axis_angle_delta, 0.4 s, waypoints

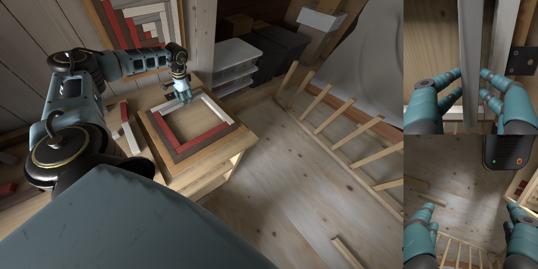R 310 -350 210, 0 0 -100, 0 100 0, 112, tips 19 -66 131, 19 66 131, -19 66 131, -19 -66 131. L 484 450 70, 3 -1 -100, 32 95 0, 24, tips 18 20 130, 19 -20 130, -19 -20 130, -19 20 131. Base. Head 38 55. Camera 109 45 552, 45 35 -82, 61 -79 0

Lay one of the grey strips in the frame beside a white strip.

right position: 0.0 0.0 0.0; thumb: 0.0 0.0 0.0; index: 0.0 0.0 0.0; middle: 0.0 0.0 0.0; ring: 0.0 0.0 0.0
left position: -0.3 0.2 -1.4; rotation: 0.94 0.34 0.08 0.2; gripper: 1.0; thumb: 0.0 -1.1 -0.3; index: 0.0 1.8 -0.7; middle: 0.0 1.9 -0.8; ring: 0.0 -1.8 -0.7
base: 0.0 0.0 0.0
head: -0.1 0.0
